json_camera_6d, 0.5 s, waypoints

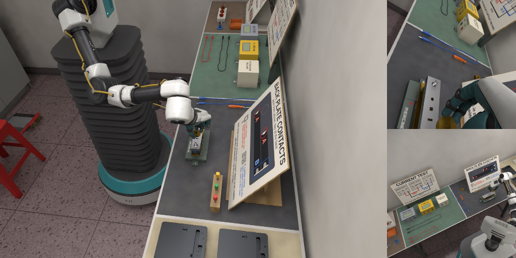R 11 11 1041, 9 70 70, 49 -65 58, 21, tips 16 27 124, 24 64 126, 6 63 125, -10 43 56, -22 42 51. Base. Camera 877, -5 -70 -71
{"arm": {"position": [0.011, 0.011, 1.041], "rotation": [-0.866, -0.294, 0.405, 0.492, -0.646, 0.583], "gripper": 0.021, "thumb": [0.016, 0.027, 0.124], "index": [0.024, 0.064, 0.126], "middle": [0.006, 0.063, 0.125], "ring": [-0.010, 0.043, 0.056], "little": [-0.022, 0.042, 0.051]}, "base": [0.000, 0.000, 0.000]}

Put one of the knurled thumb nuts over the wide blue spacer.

{"arm": {"position": [0.009, 0.036, 1.046], "rotation": [-0.899, -0.299, 0.320, 0.437, -0.647, 0.625], "gripper": 0.006, "thumb": [0.018, 0.044, 0.119], "index": [0.022, 0.053, 0.122], "middle": [0.006, 0.056, 0.122], "ring": [-0.010, 0.043, 0.056], "little": [-0.021, 0.041, 0.052]}, "base": [0.000, 0.000, 0.000]}
